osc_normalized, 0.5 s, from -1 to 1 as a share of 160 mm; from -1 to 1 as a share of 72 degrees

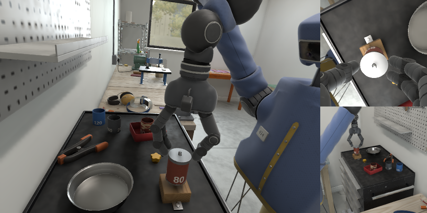R 558 173 136, 0 0 -100, 90 -44 0, 54, tips 0 -39 176, 15 38 178, -15 37 178. Camera 685 535 385, -16 -92 -36, -99 13 10

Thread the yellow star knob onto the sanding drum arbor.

[0.076, -0.273, 0.224, 0.000, 0.000, 0.000, 0.29, 0.000, 0.000, 0.000, 0.000, 0.000, 0.000, 0.000, 0.000, 0.000]
